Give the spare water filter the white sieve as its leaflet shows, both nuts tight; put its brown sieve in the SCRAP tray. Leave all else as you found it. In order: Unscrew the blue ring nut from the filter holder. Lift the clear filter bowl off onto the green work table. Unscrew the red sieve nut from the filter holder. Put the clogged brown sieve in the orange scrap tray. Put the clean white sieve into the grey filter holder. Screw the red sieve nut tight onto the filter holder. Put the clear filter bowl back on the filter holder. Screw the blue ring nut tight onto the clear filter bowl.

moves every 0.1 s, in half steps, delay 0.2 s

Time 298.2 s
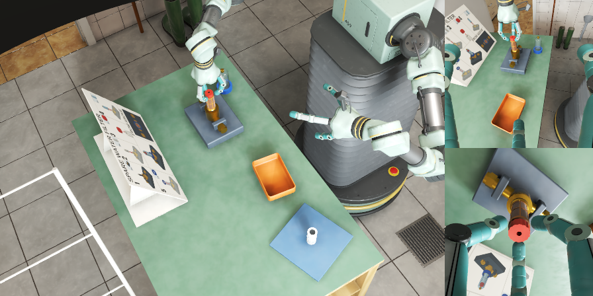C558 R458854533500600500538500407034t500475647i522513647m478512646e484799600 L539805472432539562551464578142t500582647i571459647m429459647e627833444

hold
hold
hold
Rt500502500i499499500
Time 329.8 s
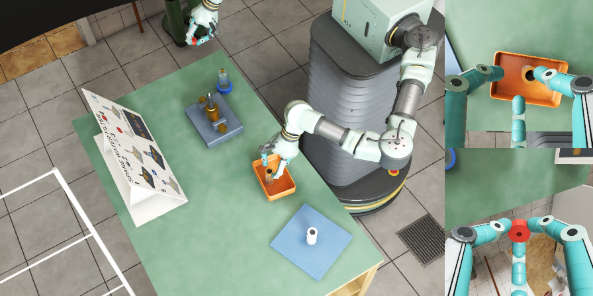C558 R445843586452587485412454514022t500482646i517510646m484509646e490786663 L513867462469593480415482549042t500529647i525486646m475486646e598814444

L582498372502468499500
L583498374500468497500
L578498380500470497500
L572496389500472497500
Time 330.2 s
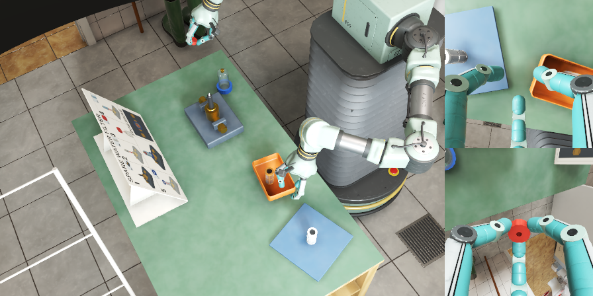C558 R446843585452587485412454514022t500482646i517510646m484509646e490786663 L526866441473593476407482533042t500529647i525486646m475486646e613813441

L558496410502478499500
L542496436502482499500
L527496463
hold
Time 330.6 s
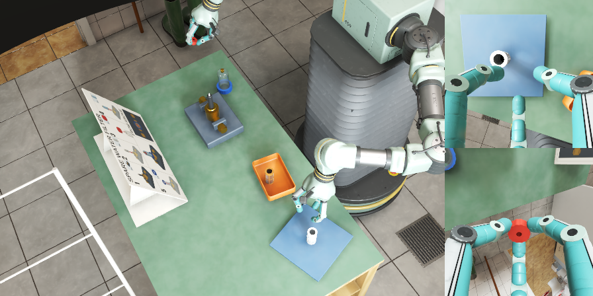C558 R446843585452587485412454514022t500482646i517510646m484509646e490786663 L538866421479594473403483517042t500529647i526486646m475486646e622813440

hold
hold
L501498502
hold
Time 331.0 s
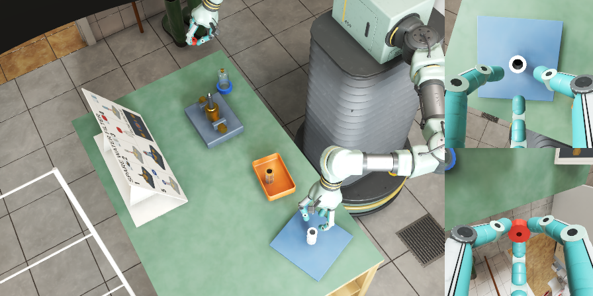C558 R445843585452587485412454514022t500482646i517510646m484509646e490786663 L540866419480594473403483515042t500529647i526486646m475486646e623813440

hold
hold
hold
L500496503
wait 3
L498506497t500504500i504497501m496498501
L496518491t500505500
Ri490493495m509493495 L490538483498498501500m496498500
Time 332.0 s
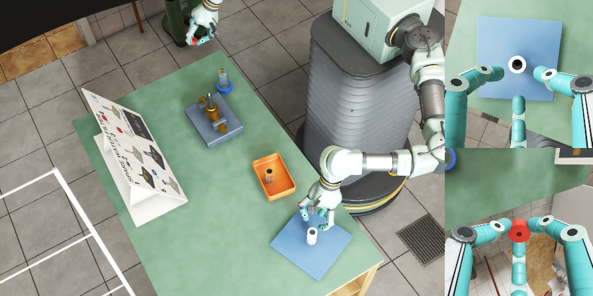C558 R445843585452587485412454514022t500482646i517510646m484509646e490786663 L540867419480594473403483515044t500530647i526485646m474485646e622813440

L488554477
L489566481
L494570489
L499564498
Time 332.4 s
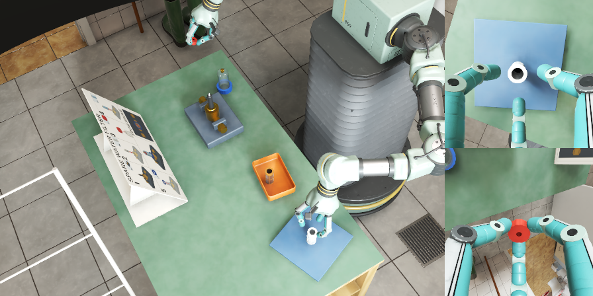C558 R445843585452587485412454514022t500482646i517510646m484509646e490786663 L537875416480594472402483514052t500534647i529483647m471483647e620816441

L503556500
L503542500
L501530502
L501518502
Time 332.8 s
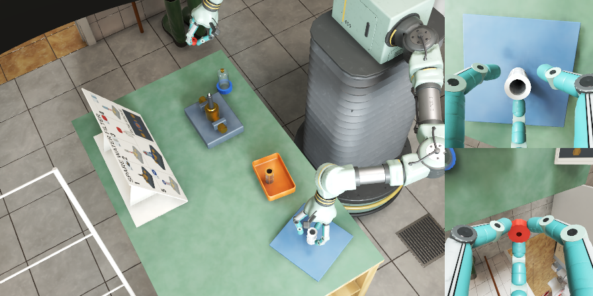C558 R446843585452587485412454514022t500482646i517510646m484509646e490786663 L537885415480594472402483514052t500534647i529483647m470483647e619821441

L501512502
hold
hold
hold
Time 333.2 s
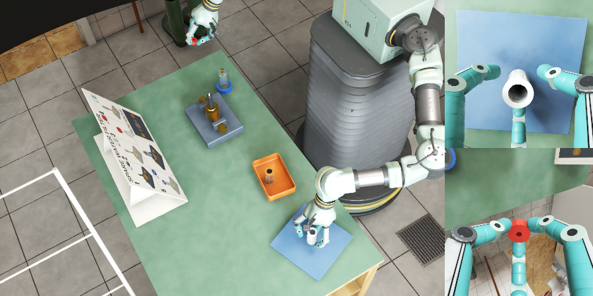C558 R445843585452587485412454514022t500482646i517510646m484509646e490786663 L537888415479594472402483514052t500534647i529483647m470483647e619823442

hold
Lt500491500i492505500m507504500
Lt500487500i489507500m510506500
Lt500487500i488507499m510506500
Lt500494500i494503499m510506500
Lt500494500i494503500m505502500
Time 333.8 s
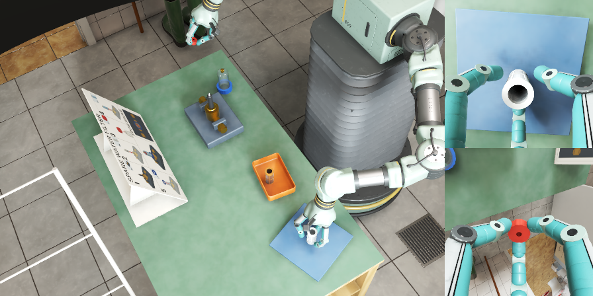C558 R445843585452587485412454514022t500482646i517510646m484509646e490786663 L537888415479594472403483514035t500525647i522487647m477487647e619823442

Lt500497498i496502498m503501498
Lt500493497i491505496m506504496
Lt500493496i490506494m508505495
L501488502
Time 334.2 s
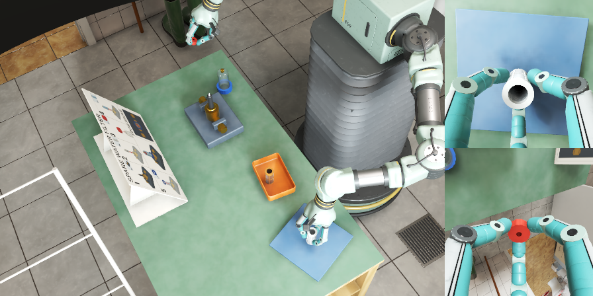C558 R445843585452587485412454514022t500482646i517510646m484509646e490786663 L537888415479594472403483514028t500521647i519489647m480488647e619823442

L501474502i492505496
L501446502
L501418504
L488402521500504500500
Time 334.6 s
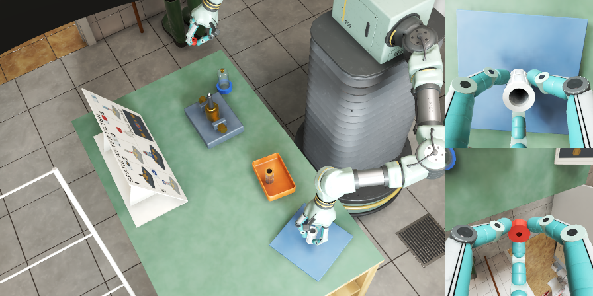C558 R445843585452587485412454514022t500482646i517510646m484509646e490786663 L537886415479594472403483514026t500520646i518490646m481489646e619821441

L470404550502512499500
L449418583500522497500
L433436604502528496500
L424448619502532496500
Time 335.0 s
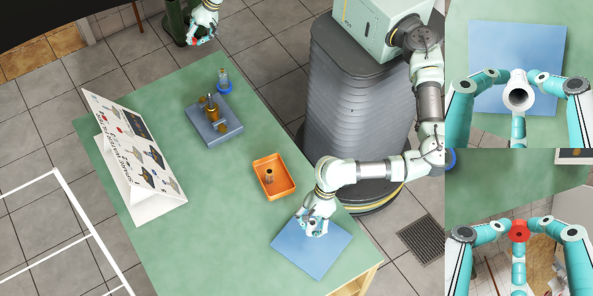C558 R446843585452587485412454514022t500482646i517510646m484509646e490786663 L533870421478594474403483519026t500520646i518490646m481489646e617815441

L420454624502534496500
L420454627500534497500
L420456627502534499500
L420456627503532498500
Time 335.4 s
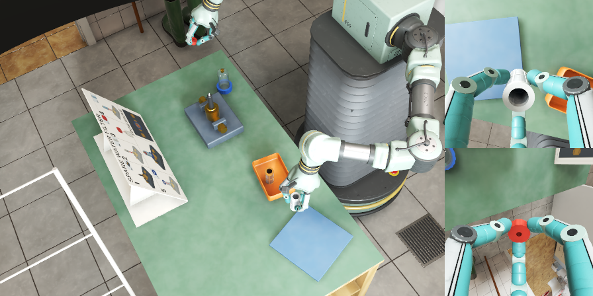C558 R445843585452587485412454514022t500482646i517510646m484509646e490786663 L521863439476595478408485535026t500520646i518490646m481489646e604811443

L421456626503532498500
L421456626503532498500
L420456624503534498500
L421456626503534498500
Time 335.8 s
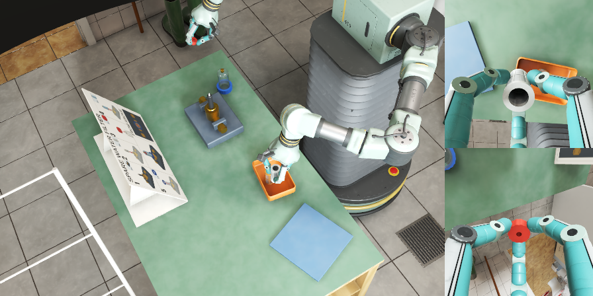C558 R445843585452587485412454514022t500482646i517510646m484509646e490786663 L508856460474595484415486551026t500520646i518490646m481489646e588806448

L420456624500534497500
L421456626502534499500
L420456624502532499500
L421456626502532499500
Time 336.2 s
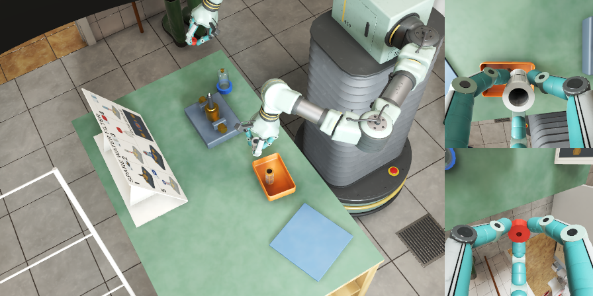C558 R445843585452587485412454514022t500482646i517510646m484509646e490786663 L494849481473596490427487567026t500520646i518490646m481489646e571801458

L420456624502534499500e403478597
L420458624502534499500
L420460624503534498500m507506497
L427470619502528499500
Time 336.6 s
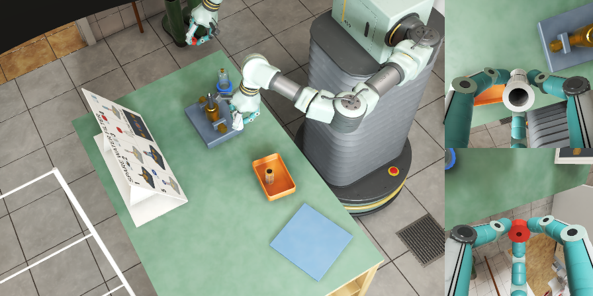C558 R445843586452587485412454514022t500482646i517510646m484509646e490786663 L480842502473596496441487580026t500520646i518490646m481489646e555796473

L434482606
L445496593
L448502584
L456512572i492506497m508505496
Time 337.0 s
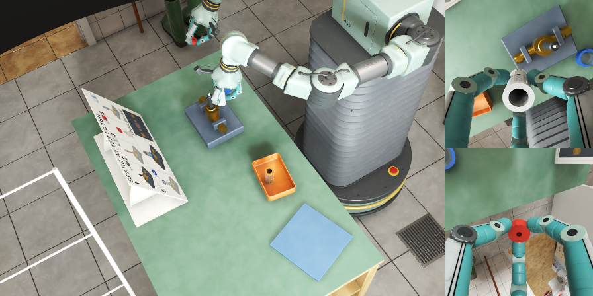C558 R445843586452587485412454514022t500482646i517510646m484509646e490786663 L466838523475597501453487587026t500520646i518490646m480489646e544793491

L469520553
L484524529
L496520511t500493497i491506496m509505496
hold
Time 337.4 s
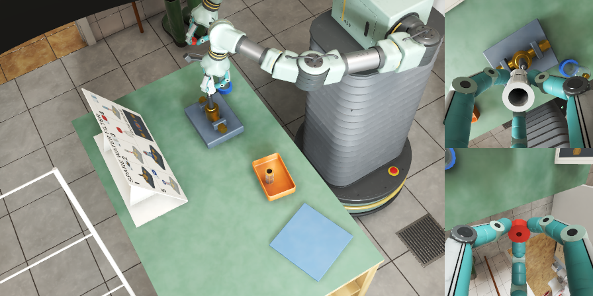C558 R445843586452587485412454514022t500482646i517510646m484509646e490786663 L460841533474597501453487587026t500520646i518490647m481489646e539794503

L504504499t500492497i490506495m509506496
Rt501510495m508493495
hold
hold
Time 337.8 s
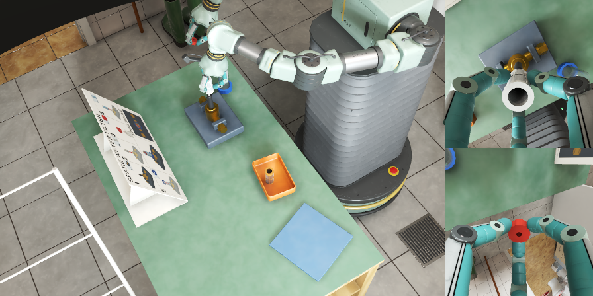C558 R445843585452587485412454514022t500482646i517510646m484509646e490786663 L459843534474597501453487587026t500520646i518490646m481489646e538795504

hold
hold
L508498497
hold
hold
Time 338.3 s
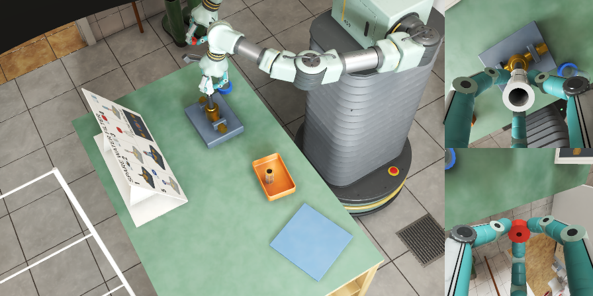C558 R445843586452587485412454514022t500482646i517510646m484509646e490786663 L459843534474597501453487587026t500520646i518490646m481490646e538795503

L506496498
hold
hold
L504500499
L503502500
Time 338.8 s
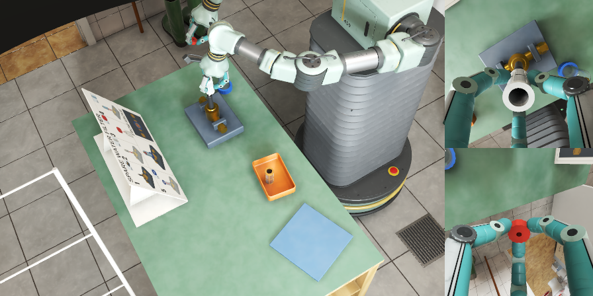C558 R445843586452587485412454514022t500482646i517510646m484509646e490786663 L460843533474597501453487587026t500520646i518490646m481490646e539795503

L502508499500500503500
L502512499499500506500
L502518499
L503522500498500504500
L503526500
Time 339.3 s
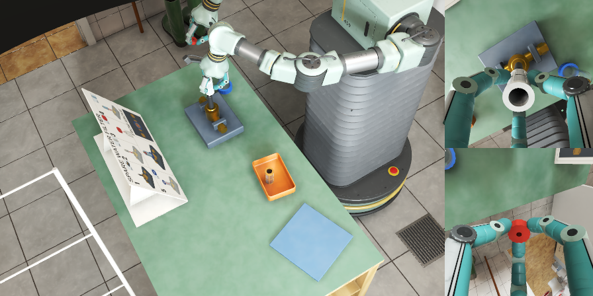C558 R445843586452587485412454514022t500482646i517510646m484509646e490786663 L459845533472596500453486587026t500520646i518490646m481490646e539797502

L503530500
L504538499
L504548499e498544501
L504558499
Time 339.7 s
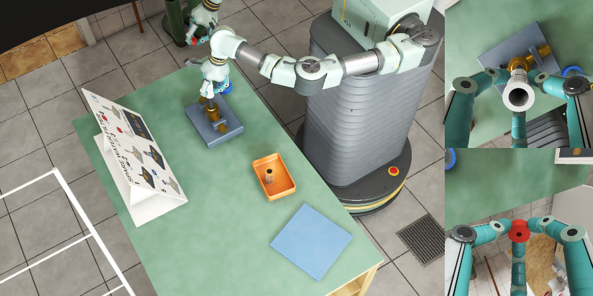C558 R445843586452587485412454514022t500482646i517510646m484509646e490786663 L459850534471596499453487587026t500520646i518490646m481490646e539800501

L504562499t500494498i492506497m507504497
L504552499t500493498i492506496
L504540499i492505496
L506530501t500493497
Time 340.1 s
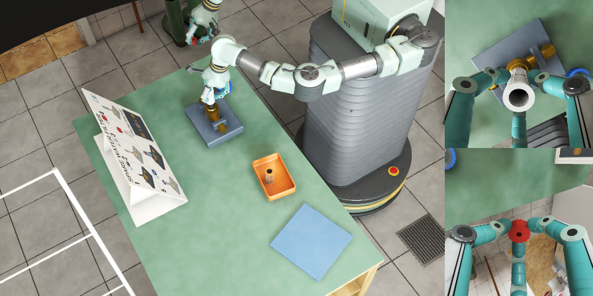C558 R445843586452587485412454514022t500482646i517510646m484509646e490786663 L459861533471596499453487587026t500521647i518491647m481490646e539808501

L504522499
L504514499
L504508499
Lt500492497i489506495m508505496
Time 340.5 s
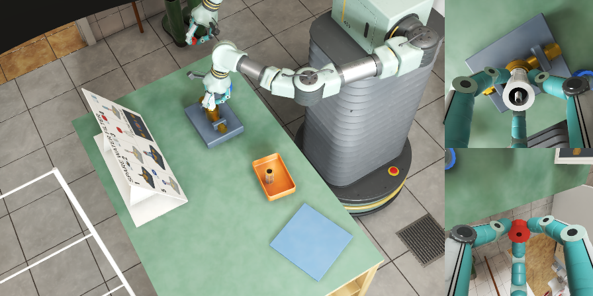C558 R445843586452587485412454514022t500482646i517510646m484509646e490786663 L459865534471596500453486587026t500520646i519491646m482490646e539811500

Rt501510496m508494496 Lt500491496i488507494m509506496
Lt500490496i487507494
hold
hold
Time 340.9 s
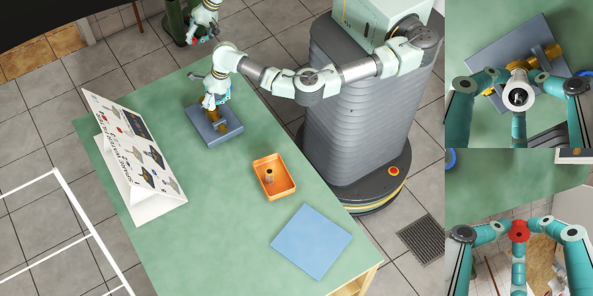C558 R445843586452587485412454514022t500482646i517510646m484509646e490786663 L459865534471596500453486587025t500520646i519491646m482490645e539811500

L504498499500500500500
hold
hold
hold
L504496499
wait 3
L504498499t500493497i491505496m506504497
L504502499t500498499i497501499m502501499
L504506499t500501500i501500500m499500500
Lt500502500i502499500m498499500
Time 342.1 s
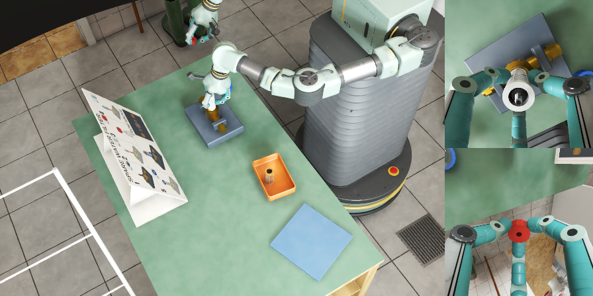C558 R445843586452587485412454514022t500482646i517510646m484509646e490786663 L459865534471596500453486587027t500521646i519490646m481490646e539811500

Lt500503500i503498500m497498500
Lt500505500i504497500m496497500
Lt500513500i511493500m489493501
hold
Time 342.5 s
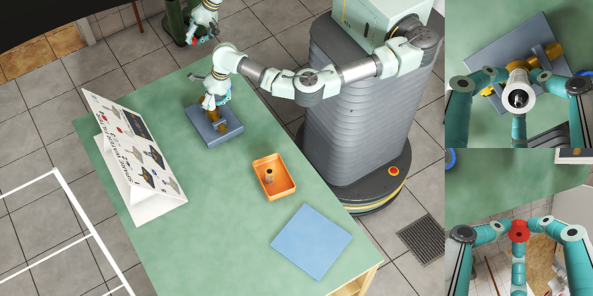C558 R445843586452587485412454514022t500482646i517510646m484509646e490786663 L459866533471596500453486587033t500524646i522489646m479488646e539811500

Li507495500
L504496499
hold
hold
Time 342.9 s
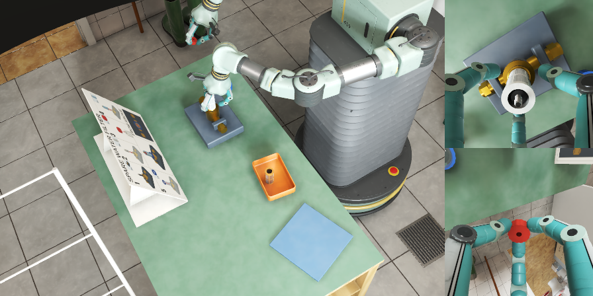C558 R445843586452587485412454514022t500482646i517510646m484509646e490786663 L459866534471596500453486587056t500536646i531482647m469482646e539811500

L504494499
L504482499
L507464500
L509438498
L515416496
L525402487501498502500
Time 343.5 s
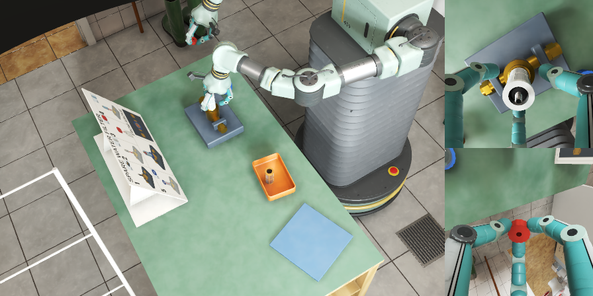C558 R445843586452587485412454514022t500482646i517510646m484509646e490786663 L459863534471596499453486587056t500536646i531482647m469482646e539808500

L539404471501494504500
L561426445499488508500
L582450419498480511500e557480396
L595468403498476514500e572494382
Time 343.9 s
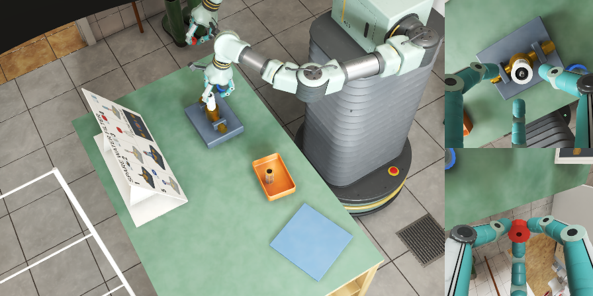C558 R445843586452587485412454514022t500482646i517510646m484509646e490786663 L464847530469595499451485586056t500536646i531482647m469482646e543799493

R504496495 L600476396498476514500e582504382
R507496482502496496500 L600478396496476515500
R511494462506492491500 L601480398498476514500
R518494427510486483500 L601480398498476514500
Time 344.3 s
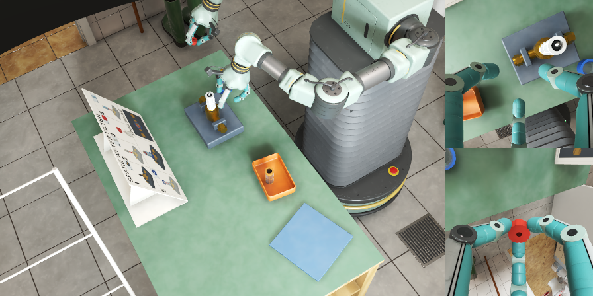C558 R445843585453587485412454514022t500482646i517510646m484509646e490786662 L478843515462592493443482580056t500536646i531482647m469482646e556798472

R527492395514480475500 L600480396498474514500
R530492373517476470500 L600480396496474515500
R534490365518474467500 L597480399497476512500
R535490362519472466500 L589482409497478512500
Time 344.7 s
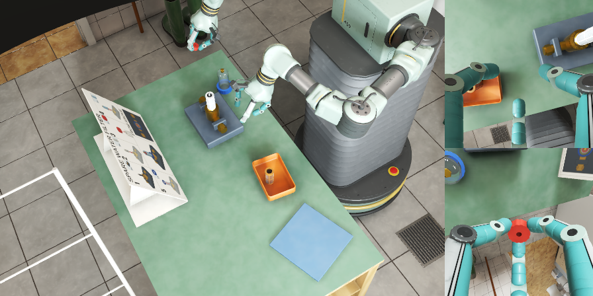C558 R448842573463592487407463504022t500482646i517510646m484509646e486782646 L494840498456589486433478571056t500536646i531482647m469482646e574797457

R536490364518472464500 L576484424497482510500
R535492362518472464500 L557488446499486508500
R532496372516474468500t501510496i489492495m508495497 L538490464
R525512399512480476500 L520494483500494503500
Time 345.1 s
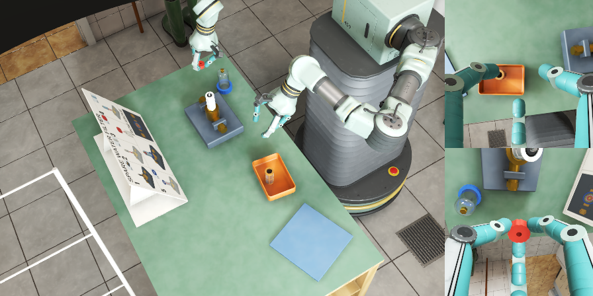C558 R454842550484599494402484486022t500482646i517510646m484509646e485779618 L508837482451585479427474563056t500536646i531482647m469482646e590797448

R518528434506486485500 L510496493
R510538470
R504536492500498497500
R501526502
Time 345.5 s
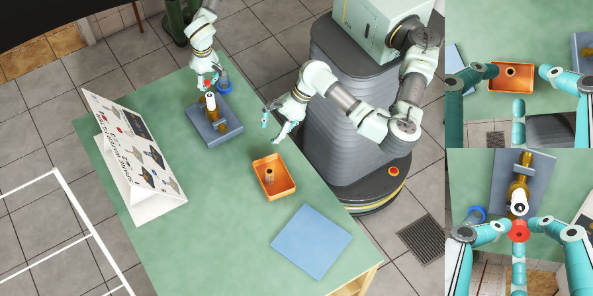C558 R459845533499600500403499474022t500482646i517510646m484509646e487783599 L511836478450584478425472561056t500536646i531482647m469482646e593797447

R501518504
hold
hold
hold
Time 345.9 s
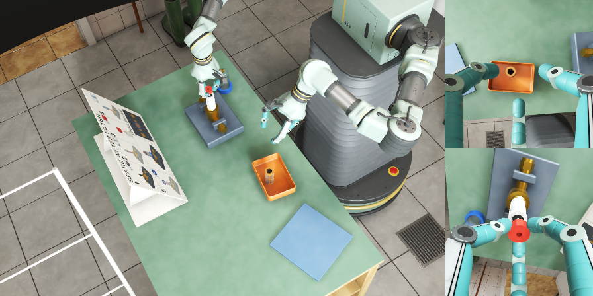C558 R459849533500600500403500474022t500482646i517510646m484509646e487785598 L511836479451584477425472561056t500536646i531482647m469482646e593797447

hold
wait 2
L499496506
R502498506 L498496507
hold
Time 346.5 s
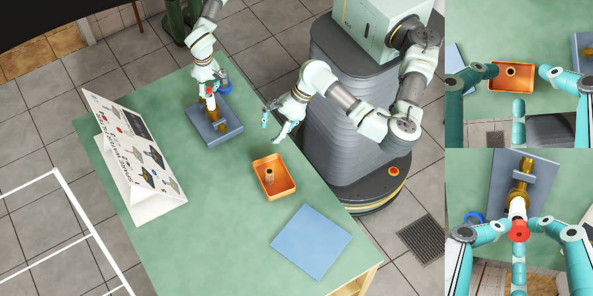C558 R459850533500600500403500474022t500482646i517510646m484509646e487785599 L511836479451584477425472561056t500536646i531482647m469482646e593797447

hold
hold
L501498502
hold
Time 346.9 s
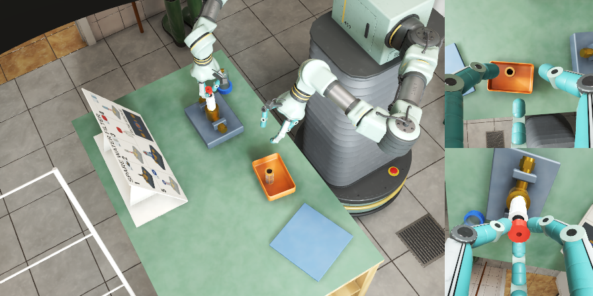C558 R458850534500600500403500474022t500482646i517510646m484509646e487785599 L511836479451584477425472561056t500536646i531482647m469482646e592797447

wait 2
R501502502
R501506502m509494495
R502510503
R502512503
R502514503
R502514503
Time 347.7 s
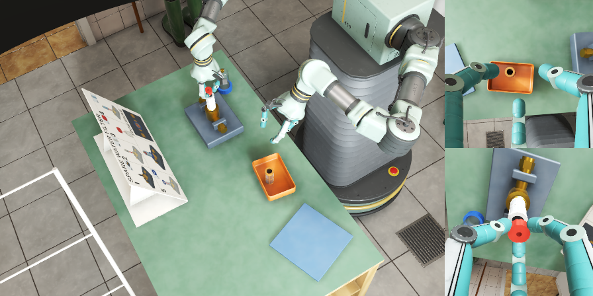C558 R458851533500600500403500474022t500482646i517510646m484509646e486786599 L511836479451584477425472561056t500536646i531482647m469482646e592797447

R502514503t501511495i489492494
R501510502t501510495i489493494m508494496
R501506502t501510495
R500506503t501511495i488492494m510493495
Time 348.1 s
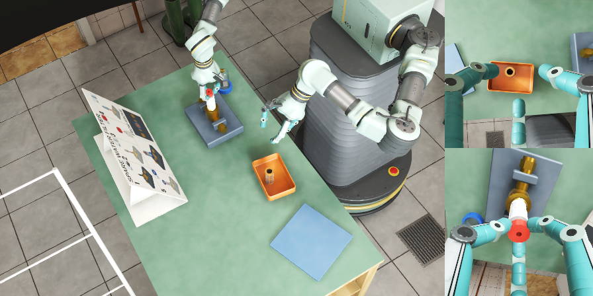C558 R459854534500600500403500474022t500482646i517509646m484509646e486787599 L511836479451584477425472561056t500536646i531482647m469482646e592797447

R500506503500504500500t501513495i487491493m512492494
R500504503500532500500t501514494i486490492m514492493
R500504503500568500500t501514494
R501502502500598500500t501514494
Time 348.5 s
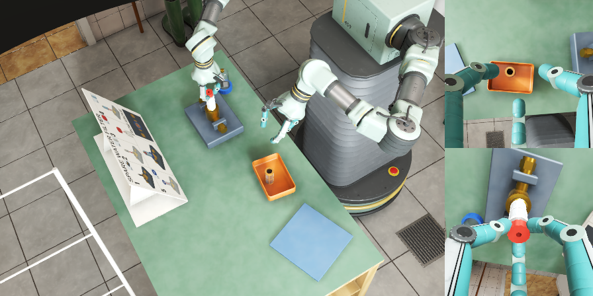C558 R459854534500600500402499478021t500481646i517509646m484509646e486788599 L511836479451584477425472561056t500536646i531482647m469482646e592797447

R501502502500612500500t501514494m513491493
R501502502500616500500
R501502502500616500500
R501502502498616501500
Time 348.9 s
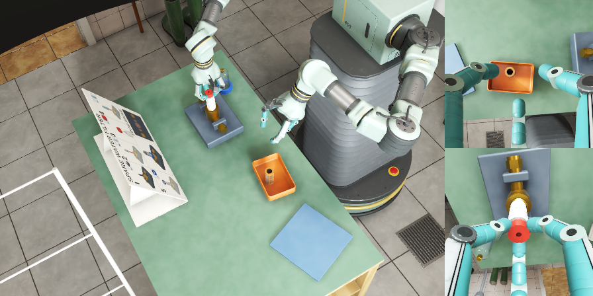C558 R459854534500600500404500528021t500482646i517509646m484509646e486788599 L511836479451584477425472561056t500536646i531482647m469482646e592797447

R500502503498616501500
R500502503498616501500
R500502503500616500500
R500500503500616500500
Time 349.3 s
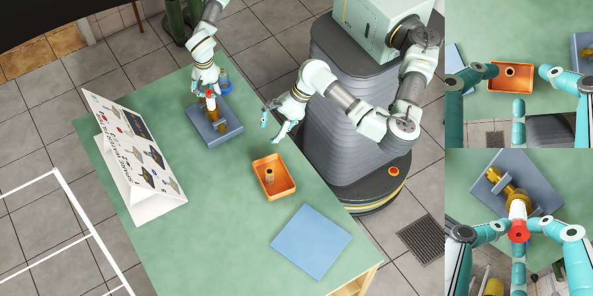C558 R459854534500600500441500581021t500482646i517509646m484509646e486789599 L511836479451584477425472561056t500536646i531482647m469482646e592797447

R500500503500618500500
R500500503498618501500
R500500503498618501500
R500500503498616501500
